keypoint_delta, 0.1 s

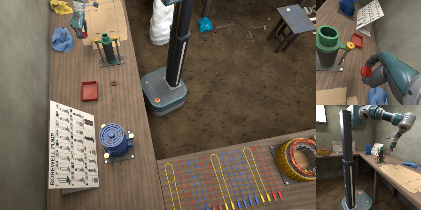R -431 1029 975, 0 100 0, -25 0 -97, 33, tips 15 21 124, 24 68 125, 6 70 125, -10 43 56, -22 42 51. Base. Camera 2036, 2 90 43, 100 -3 0

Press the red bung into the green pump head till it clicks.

R535459491500500486506500515t502524494i498488497m499488496r500500500l500500500 B500500500
